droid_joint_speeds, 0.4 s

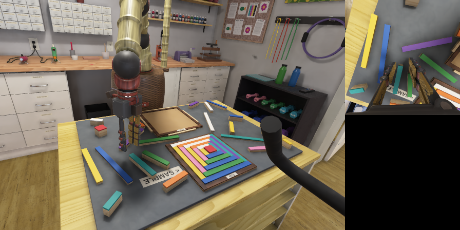R joints 14 38 26 70 0 46 -54, 697 -162 932, -1 0 -100, -65 76 1, 40. Torso joints 306. Base. Camera 1253 -233 1322, -83 34 -44, 34 94 9

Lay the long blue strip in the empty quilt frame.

[0.16, 0.31, -0.14, -0.35, 0.02, 0.17, 0.36, 0.70, 0.000, 0.000, 0.000, 0.000]
